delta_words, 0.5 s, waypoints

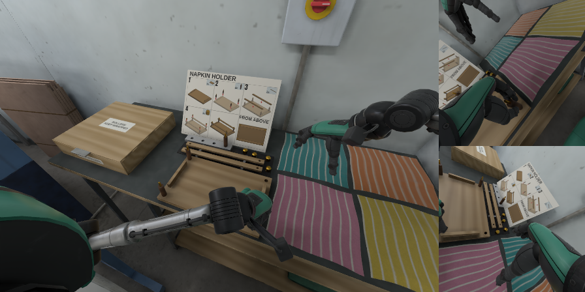R 249 355 336, 1 100 0, -47 0 88, 96, tips 15 -12 123, 21 106 124, 4 106 125, -13 107 122, -28 104 102. L 86 477 213, 1 100 -1, -67 0 -74, 10, tips 15 -34 124, 23 -58 125, 6 -59 125, -11 -43 56, -22 -42 51. Base. Head 22 38. Camera 546, -2 67 74, 100 3 0

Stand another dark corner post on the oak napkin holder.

R right 0 tipaway 0 L down 11 tipaway 1 close 10t501489497i500506498m500506497r501501500l500500500 B500500500 E501499
